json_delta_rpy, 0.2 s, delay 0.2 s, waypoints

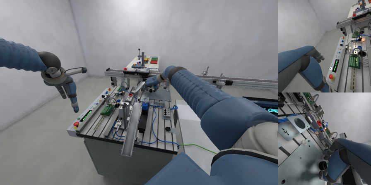R 895 -763 28, 35 -33 -88, 74 67 5, 34, tips 26 34 198, 27 117 200, 11 70 120, -18 64 107. L 771 -16 244, 0 0 -100, -100 0 0, 154, tips 26 17 196, 37 -167 198, 7 -168 200, -22 -169 194. Camera 97 -56 632, 71 -48 -52, -56 -83 0

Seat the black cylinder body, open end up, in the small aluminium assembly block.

{"right": {"position": {"x": -3.2, "y": -1.2, "z": 1.7}, "rotation": {"roll": 0.1, "pitch": -0.4, "yaw": -0.1}, "grip": 0.17, "thumb": {"thumb_x": 0.0, "thumb_y": 4.5, "thumb_z": 0.0}, "index": {"index_x": 0.0, "index_y": -4.5, "index_z": 0.0}, "middle": {"middle_x": -0.2, "middle_y": 0.3, "middle_z": -0.1}, "ring": {"ring_x": 0.0, "ring_y": 0.0, "ring_z": 0.3}}, "left": {"position": {"x": 0.4, "y": 0.2, "z": -0.2}}}
